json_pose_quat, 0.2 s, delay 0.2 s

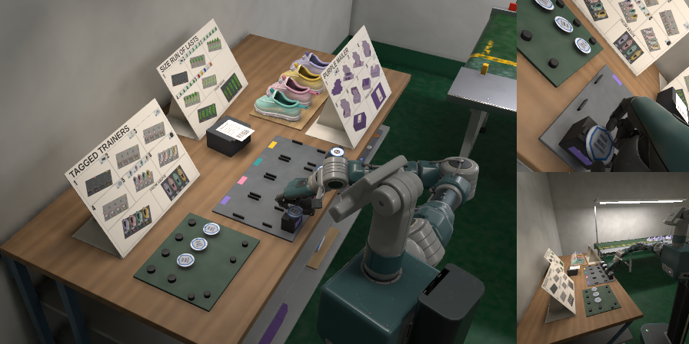R 492 -281 886, 6 -11 -99, 93 37 2, 26, tips 16 18 106, 16 76 107, 6 43 72, -10 40 64, -22 39 58. Base. Camera -296 718 2115, 52 -55 -65, -72 -69 0
{"arm": {"position": [0.492, -0.281, 0.886], "rotation": [0.055, 0.560, 0.826, -0.027], "gripper": 0.026, "thumb": [0.016, 0.018, 0.106], "index": [0.016, 0.076, 0.107], "middle": [0.006, 0.043, 0.072], "ring": [-0.010, 0.040, 0.064], "little": [-0.022, 0.039, 0.058]}, "base": [0.000, 0.000, 0.000]}

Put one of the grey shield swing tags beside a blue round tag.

{"arm": {"gripper": 0.032, "thumb": [0.015, 0.013, 0.111], "index": [0.015, 0.081, 0.112], "middle": [0.006, 0.043, 0.073], "ring": [-0.010, 0.040, 0.065], "little": [-0.021, 0.039, 0.058]}}
